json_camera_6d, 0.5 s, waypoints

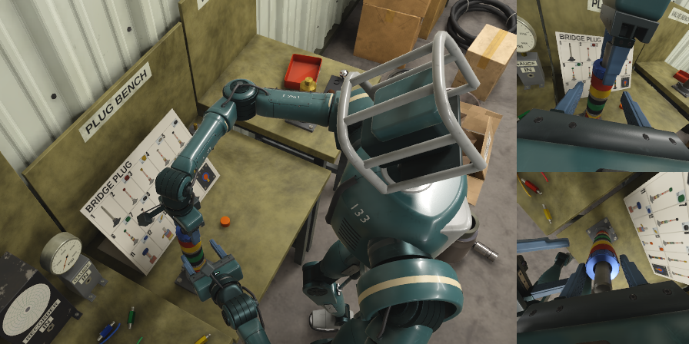R -178 146 1139, 1 58 82, -69 -59 43, 60. L -144 198 1117, -50 -47 73, 85 -44 30, 68. Base. Camera 1299, -1 -58 -81
{"right": {"position": [-0.178, 0.146, 1.139], "rotation": [-0.728, 0.564, -0.390, -0.685, -0.591, 0.426], "gripper": 0.060}, "left": {"position": [-0.144, 0.198, 1.117], "rotation": [-0.176, -0.769, -0.615, 0.847, -0.437, 0.304], "gripper": 0.068}, "base": [0.000, 0.000, 0.000]}

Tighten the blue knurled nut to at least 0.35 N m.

{"right": {"position": [-0.178, 0.146, 1.140], "rotation": [0.304, 0.777, -0.552, -0.953, 0.254, -0.167], "gripper": 0.060}, "left": {"position": [-0.144, 0.198, 1.117], "rotation": [-0.176, -0.769, -0.615, 0.847, -0.437, 0.304], "gripper": 0.068}, "base": [0.000, 0.000, 0.000]}
